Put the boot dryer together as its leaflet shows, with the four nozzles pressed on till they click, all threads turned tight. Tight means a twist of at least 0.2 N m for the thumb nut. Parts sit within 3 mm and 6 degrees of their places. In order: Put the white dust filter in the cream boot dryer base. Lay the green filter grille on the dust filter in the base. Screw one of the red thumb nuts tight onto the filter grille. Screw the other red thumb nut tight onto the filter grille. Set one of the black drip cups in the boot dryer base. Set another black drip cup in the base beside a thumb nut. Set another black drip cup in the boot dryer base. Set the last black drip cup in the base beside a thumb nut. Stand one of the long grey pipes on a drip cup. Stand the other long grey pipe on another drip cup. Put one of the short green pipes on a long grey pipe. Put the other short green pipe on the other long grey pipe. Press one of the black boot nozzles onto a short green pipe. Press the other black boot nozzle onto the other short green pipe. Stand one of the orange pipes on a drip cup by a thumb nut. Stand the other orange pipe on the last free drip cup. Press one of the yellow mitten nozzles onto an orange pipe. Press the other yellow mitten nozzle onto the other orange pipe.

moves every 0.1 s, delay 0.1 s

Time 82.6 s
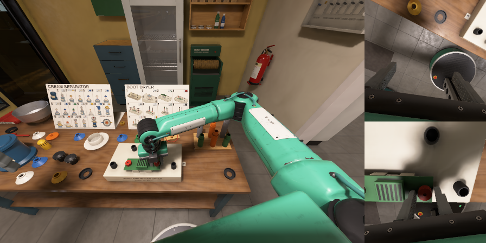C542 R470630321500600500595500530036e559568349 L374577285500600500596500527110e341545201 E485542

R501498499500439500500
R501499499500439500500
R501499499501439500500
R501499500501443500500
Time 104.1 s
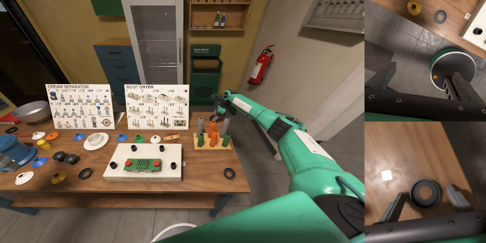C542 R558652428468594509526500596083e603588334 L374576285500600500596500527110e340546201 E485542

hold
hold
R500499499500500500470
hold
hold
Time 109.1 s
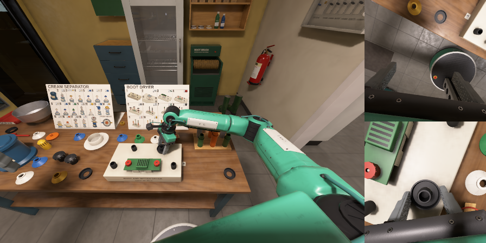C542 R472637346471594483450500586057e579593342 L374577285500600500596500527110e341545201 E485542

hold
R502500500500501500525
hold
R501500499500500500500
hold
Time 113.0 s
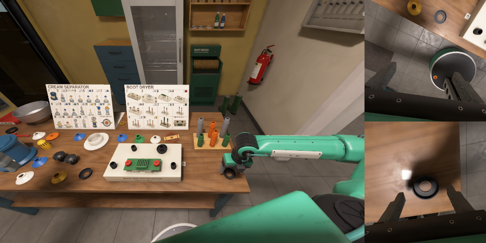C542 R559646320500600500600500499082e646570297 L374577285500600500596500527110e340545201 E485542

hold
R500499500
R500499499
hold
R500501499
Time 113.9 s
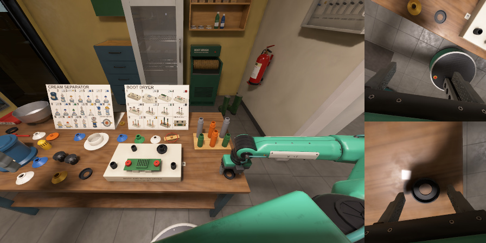C542 R559650320501600500600499500082e646570298 L374577285500600500596500527110e340545201 E485542

R500507499500500500500
R500502499
hold
hold
R500499499500500500471
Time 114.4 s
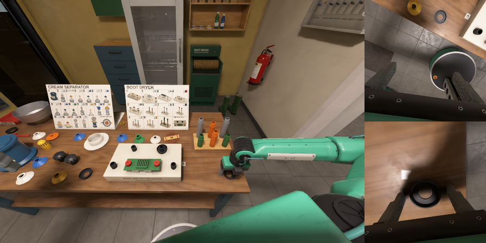C542 R559653320501600500600499500082e645572299 L374577285500600500596500527110e340545201 E485542

hold
hold
hold
R500497499500500500493
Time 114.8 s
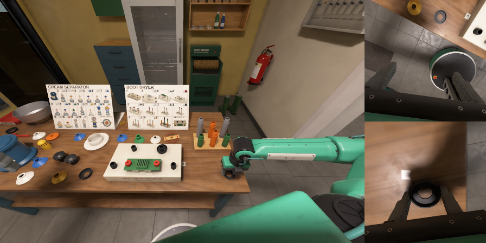C542 R559653320501600500600499500057e645572299 L374577285500600500596500527110e340545201 E485542

R499486500
R494473500500501500504
R480463500500503500500
R465459500500505500500
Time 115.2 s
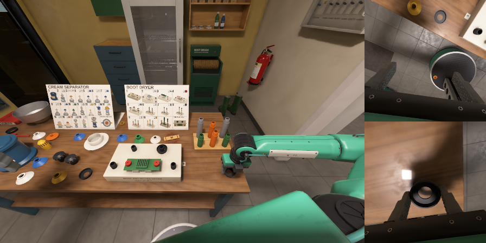C542 R557646320501600500600499499057e645570299 L374577285500600500596500527110e340545201 E485542

R451462501500506500500e464507550
R442468501500507500500e450508560
R437475501500507500500e441510561
R434480501500507501500e434511556
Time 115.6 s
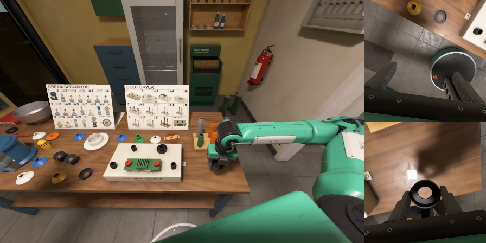C542 R536631321501600500599499490057e632573317 L374577285500600500596500527110e340545201 E485542

R434485500500506501500e430509549
R434489500500506501500e428506542
R436495501500506501500e430509532
R439500501500506501500e434509524
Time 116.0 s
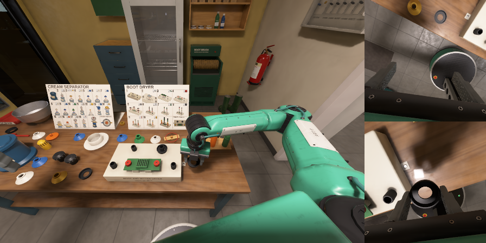C542 R509625321501600500598499481057e603576338 L374577285500600500596500527110e340545201 E485542

R451504500500505501500
R465506500501504501500
R483504500
R495502500
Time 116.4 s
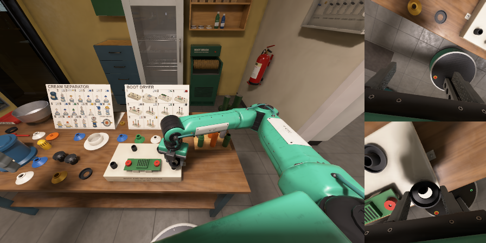C542 R490627321500600500597500474057e581579345 L374577285500600500596500527110e341546201 E485542

R501500500
hold
hold
hold
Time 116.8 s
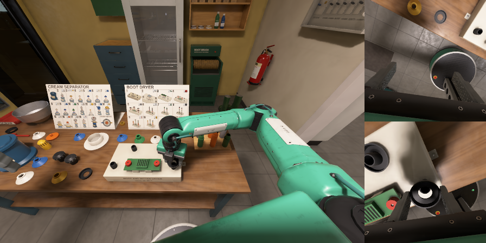C542 R489627321500600500597500474057e579580345 L374577285500600500596500527110e341545201 E485542

hold
R502499500
hold
hold
hold
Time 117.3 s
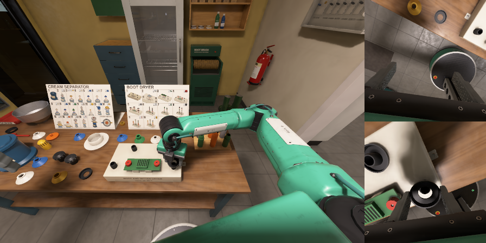C542 R490627321500600500597500474057e579580345 L374577285500600500596500527110e341545201 E485542

R500503499
R500507499499500499500
R500509499
R501509499500500500500
R501511499
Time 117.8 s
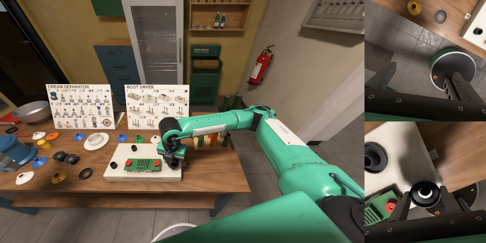C542 R489630321501600499597499474057e579581345 L374577285500600500596500527110e341546201 E485542

R501513499
R501513499
R501512499
R501510499
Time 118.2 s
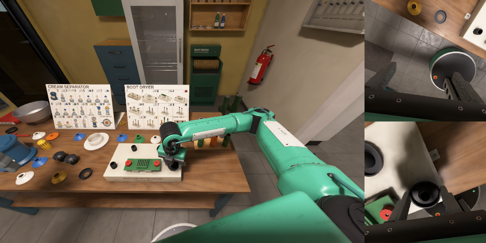C542 R489635321501600499597499474057e579584344 L374577285500600500596500527110e341545201 E485542

R501506500
R501502500
hold
hold
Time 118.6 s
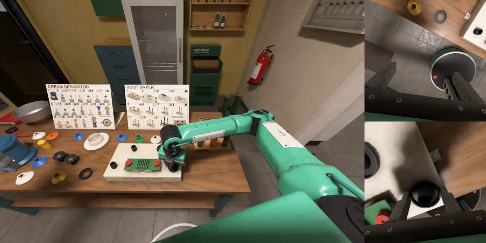C542 R489638321501600500597499474057e579585344 L374577285500600500596500527110e341546201 E485542

R501500499500500500517 L501499499500500500472
hold
hold
hold
R503492499 L502507504500499500500
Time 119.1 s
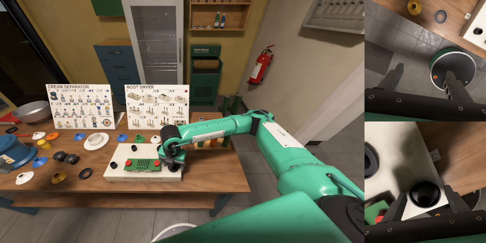C542 R489638321501600499597499474074e579585344 L374577285500600500596500527082e341546201 E485542

R507480500 L503523512500497500500e499499510
R517469502500499500500 L503539519500496500500e498501515
R532466503500496500500 L503548523500495500500e498499519
R545466504500495500500 L504551525500494501500e498498525
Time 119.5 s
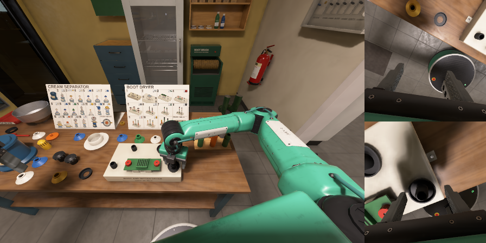C542 R492631322501600499597499474074e582581344 L375586289500600500595500530082e340546204 E485542

R553468504500494500500 L504552526501494501500e498502528
R556470505500494500500 L504553526501495500500e498505529
R555473505500494500500 L503553526501495500500e500503534
R556474505500494500500 L503553526501494500500e501501536
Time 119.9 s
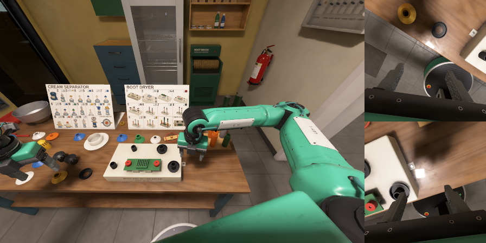C542 R512618324500600500598500482074e603572338 L375608300500600500593500538082e339546215 E485542

R558475505500494500500 L503553527501494500500e502504538
R559477505500494500500 L503551526501495500500e503511538
R559478505500494499500 L503548524501495500500
R559479505500494499500 L503542521501495500500
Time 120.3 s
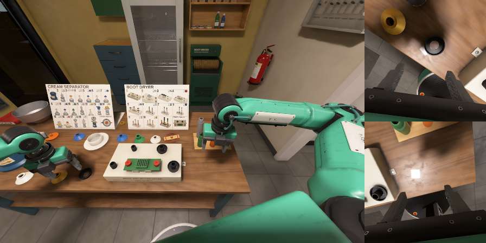C542 R535608326499600500600501491074e628565322 L376630312500600499589500545082e340548230 E485542

R559480505500494499500 L502533516501496501500
R560481505500494500500 L501520510
R561483505500494500500 L500508504
R558486505500495499500 L500501501
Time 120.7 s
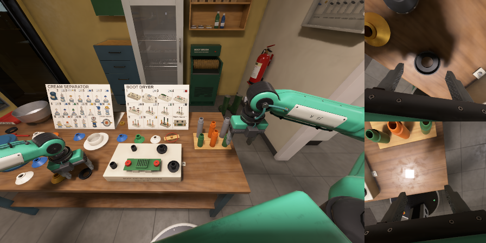C542 R560599329500600500600500500074e647559298 L377644318500600499587501550082e341552241 E485542

R555489505500495499500
R547492504500495499500
R537495503
R524498502500498500500
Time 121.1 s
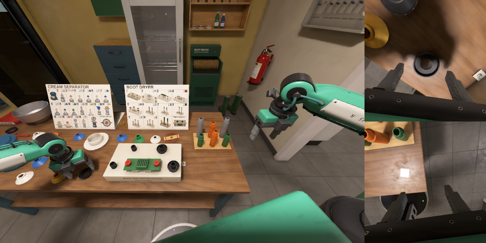C542 R582595331500600500600500508074e655556276 L377645319500600500587500549082e341552241 E485542

hold
hold
R500499499
hold
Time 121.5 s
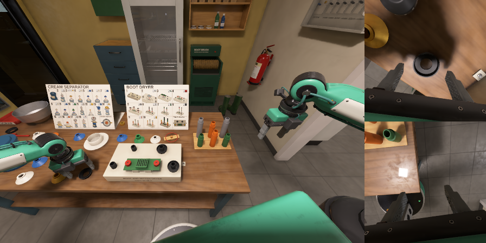C542 R588594332499600500600501509074e657555270 L377645319500600500587500549082e341552241 E485542

hold
hold
R498499498 L500498498
hold
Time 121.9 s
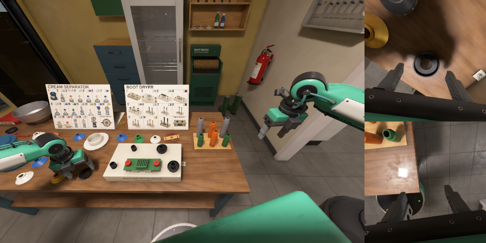C542 R588594332500600500600500509074e657555270 L377645319500600500587500549082e341552241 E485542

hold
hold
L500508502500499499500
L500516504
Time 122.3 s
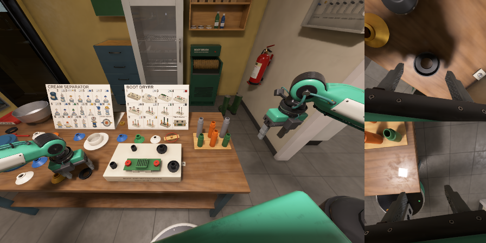C542 R588594332500600500600500509074e657555271 L377645319500600500587500550082e341552241 E485542

L500518502
L500514500500500500500
L500508499
hold
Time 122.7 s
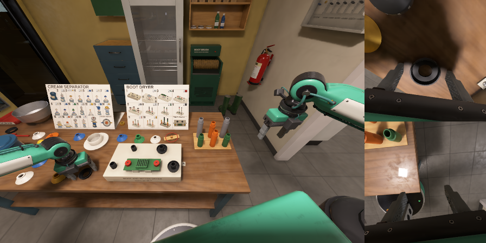C542 R588594332500600500600500509074e657555271 L377652320501600500586500550082e342555244 E485542

hold
hold
L500499499500500500470
hold
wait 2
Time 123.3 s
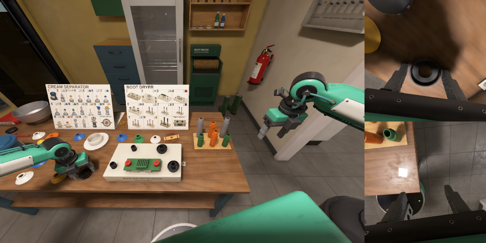C542 R588594332500600500600500509074e657555271 L377652320500600500587500550057e342555244 E485542

hold
L500499499500500500494
L502493500
L505483501e501492502
L513473505e502488505
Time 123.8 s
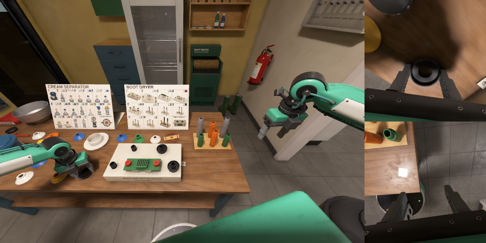C542 R588594332500600500600500509074e657555271 L377650320501600500586500550056e342555244 E485542

L525467511e505487514
L537466517e510486526
L545468521e514484534
L549471523
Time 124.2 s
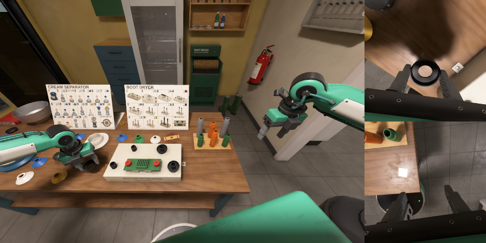C542 R588594332500600500600500509074e657555271 L389637326500600500586500550056e344549249 E485542

L551474523
L553479523
L554483524e528488544
L554488524501500500500
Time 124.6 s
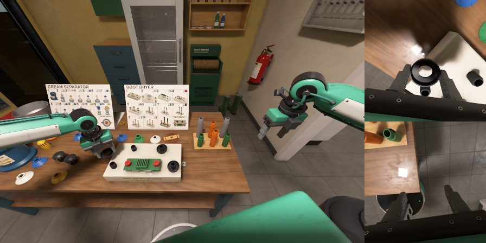C542 R588594332500600500600500509074e657555271 L410628336500600499586500550056e352544265 E485542

L551492523
L544498520
L534503515
L520504509
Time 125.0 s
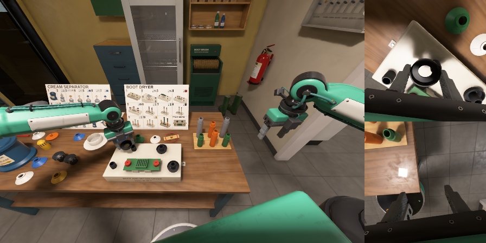C542 R588594332500600500600500509074e656555270 L430625345500600500586500550056e364542282 E485542

L508502503
hold
hold
L499499499
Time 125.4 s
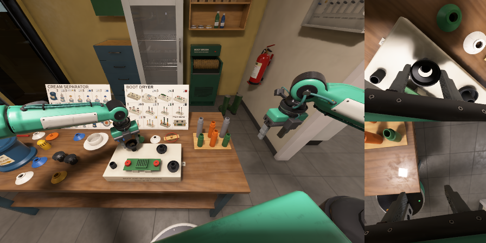C542 R588594332500600500600500509074e656555270 L434626347500600500586500550056e368543287 E485542

hold
hold
L499499500
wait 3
L500503498e502499502
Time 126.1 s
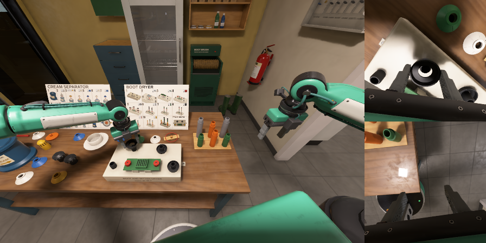C542 R588594332500600500600500509074e656555270 L434626347500600500587500550056e368543287 E485542

L500506497500500499500
L500508498
L500509498
L500511499
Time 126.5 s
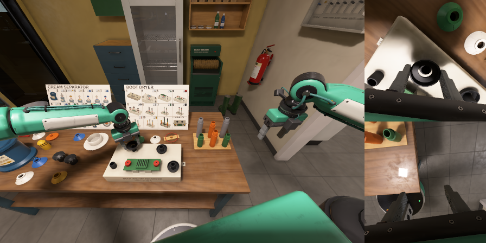C542 R588594332500600500600500509074e656555270 L434630347501600500587499550056e368544287 E485542

L500513499
L499514499
L499513499
L499509499
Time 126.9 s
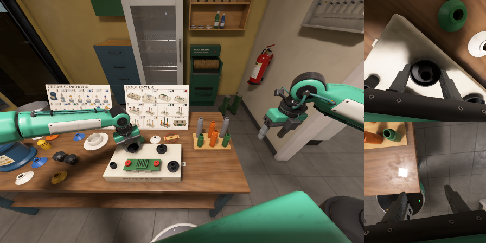C542 R588594332500600500600500509074e656555270 L434635347501600500587499550056e369547288 E485542

L500505499
L500502499
hold
hold
L500500499500500500518
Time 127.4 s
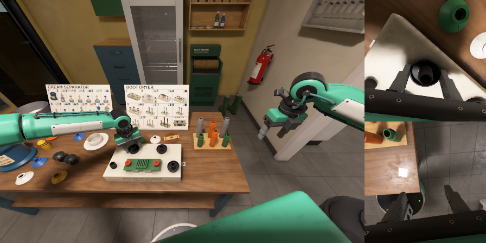C542 R588594332500600500600500509074e656555270 L434637347501600500587499550056e369549288 E485542

hold
hold
hold
L498492499
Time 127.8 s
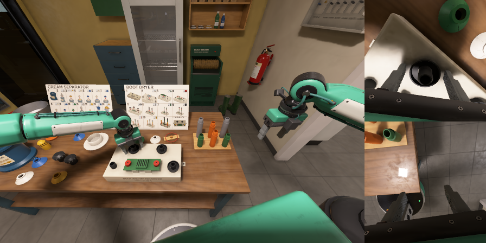C542 R588594332500600500600500509074e656555270 L434637347501600500586500550074e369549289 E485542

L496479499500501500500e498487496
L485470502501505499500
R500499499 L468471505503512499500
L452480508504517499500
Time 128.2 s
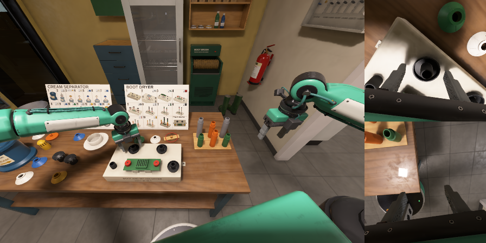C542 R588594332500600500600501509074e656555270 L432630347501600500588499547074e367544286 E485542

L444490510504519500500
L440498510504520500500e478505473
L441503510505520500500e481505475
L441506510505520501500
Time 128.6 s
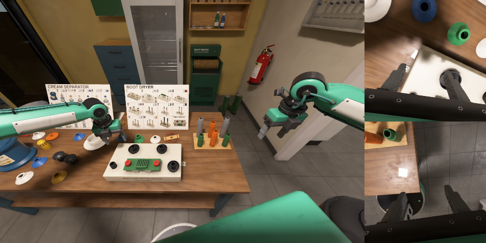C542 R588594332500600500600500509074e657555270 L411625351503600505597496523074e358545274 E485542

L440508510505521501500
L443509510505520501500
L445510510506519501500e491509486
L453509508505516502500e494507490
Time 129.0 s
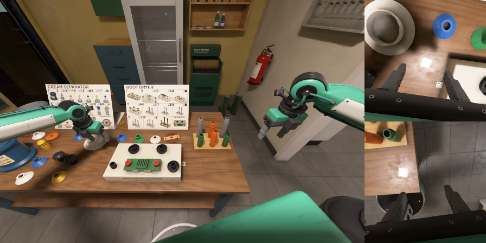C542 R588594332500600500600500509074e657555270 L386629356504599512600496494074e351549265 E485542

L464506506504512502500
L478504503502508502500
L490502501501504501500
hold
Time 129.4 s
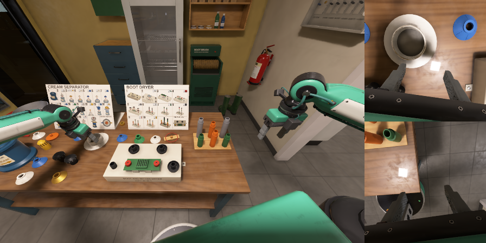C542 R588594332500600500600500509074e657555270 L371632359505599516597499475074e349552262 E485542

L500499499
hold
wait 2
L501499499
hold
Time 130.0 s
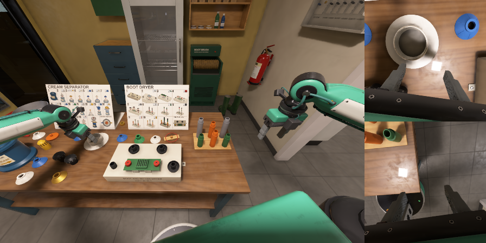C542 R588594332500600500600500509074e657555270 L370632359505599516597499474074e349553262 E485542

hold
hold
B500502499
B501507498
B502514496
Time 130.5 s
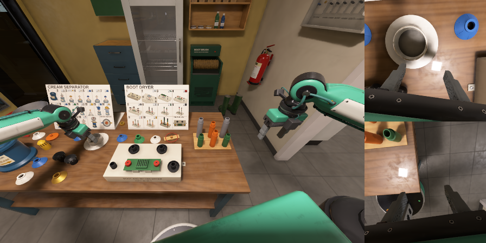C542 R588595332499600500600501509074e657555270 L370632359505599516597500474074e349552262 E485542

B503522495
B504529492
B505536490
B506543488
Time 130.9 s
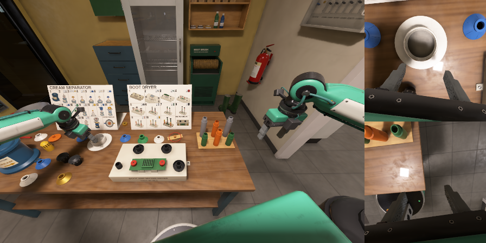C542 R588595332500600500600500509074e658555271 L370632359505599516597500474074e350553261 E485542

B507550487
B508556485
B508560484
B509564483
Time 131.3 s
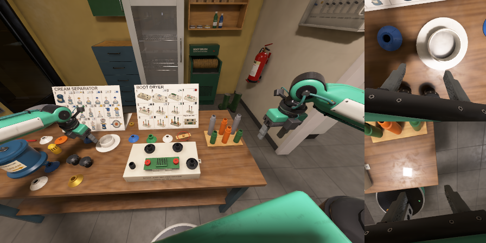C542 R588595332499600500600501509074e659555272 L370632359505599516597500474074e352553261 E485542

B509568482
B510571481
B510573481
B511575480
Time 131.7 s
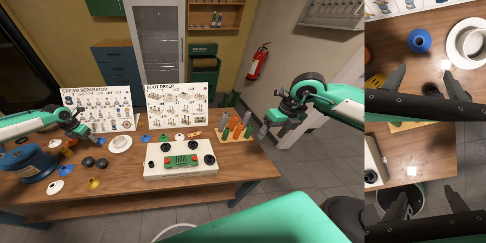C542 R588595332499600500600501509074e660555272 L370632359505599516597500474074e352553261 E485542

B511574480
B511574480
B510572481
B510571481
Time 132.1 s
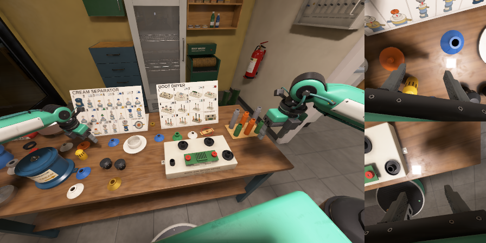C542 R588594332500600500600500509074e660555272 L370632359505599516597499474074e353552261 E485542

B510569481
B509564483
B509559484
B508555485
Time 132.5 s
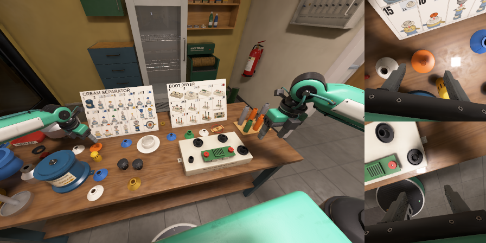C542 R588594332500600500600500509074e660555272 L371632359505599516597499474074e353553262 E485542

B507551486
B506544489
B505536491
B504530492
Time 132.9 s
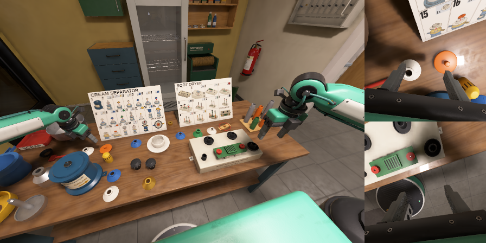C542 R588594332500600500600500509074e659555271 L371632359505599516597499474074e352553262 E485542

B503522493
B502514496
B501507498
hold
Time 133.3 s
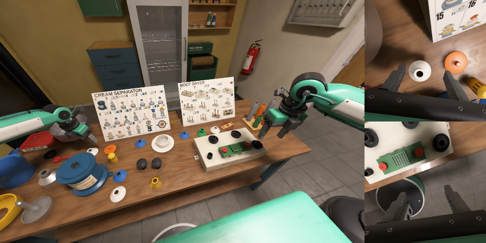C542 R588594332500600500600500509074e658555270 L371632359505599516597499474074e350552262 E485542

hold
hold
hold
hold
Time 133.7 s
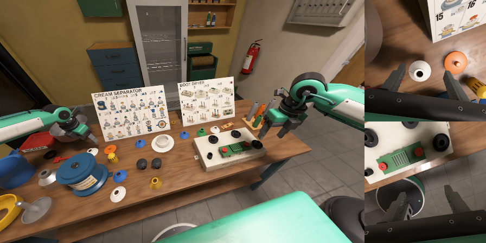C542 R588595332500600500600500509074e657555270 L370632359505599516597500474074e349552262 E485542

R516499501 L487498486500498500508
R531499503 L473496474500496500500
R535498502 L460492465500495500500
R528497501 L455489465500494500500e486497462
